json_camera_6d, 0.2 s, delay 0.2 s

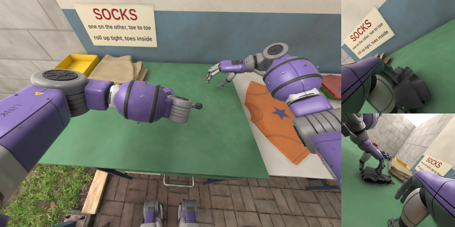R 210 -148 549, -36 46 81, -90 -40 -18, 41, tips 15 19 124, 21 75 125, 4 75 125, -13 76 122. L -14 -52 562, -10 30 95, 33 91 -26, 54, tips 15 -13 124, 21 -83 126, 4 -82 125, -13 -80 122. Base. Head 0 55. Camera 1277, 0 -57 -82
{"right": {"position": [0.210, -0.148, 0.549], "rotation": [-0.242, 0.797, -0.553, -0.901, -0.396, -0.176], "gripper": 0.041, "thumb": [0.015, 0.019, 0.124], "index": [0.021, 0.075, 0.125], "middle": [0.004, 0.075, 0.125], "ring": [-0.013, 0.076, 0.122]}, "left": {"position": [-0.014, -0.052, 0.562], "rotation": [0.937, -0.289, 0.195, 0.333, 0.907, -0.256], "gripper": 0.054, "thumb": [0.015, -0.013, 0.124], "index": [0.021, -0.083, 0.126], "middle": [0.004, -0.082, 0.125], "ring": [-0.013, -0.080, 0.122]}, "base": [0.000, 0.000, 0.000], "head": [-0.001, 0.961]}

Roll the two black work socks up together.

{"right": {"position": [0.210, -0.148, 0.549], "rotation": [-0.244, 0.797, -0.553, -0.901, -0.397, -0.175], "gripper": 0.041, "thumb": [0.015, 0.019, 0.124], "index": [0.021, 0.075, 0.125], "middle": [0.004, 0.075, 0.125], "ring": [-0.013, 0.076, 0.122]}, "left": {"position": [-0.017, -0.057, 0.565], "rotation": [0.934, -0.297, 0.200, 0.337, 0.918, -0.209], "gripper": 0.041, "thumb": [0.015, -0.019, 0.124], "index": [0.021, -0.074, 0.126], "middle": [0.004, -0.074, 0.125], "ring": [-0.013, -0.072, 0.122]}, "base": [0.000, 0.000, 0.000], "head": [-0.001, 0.961]}
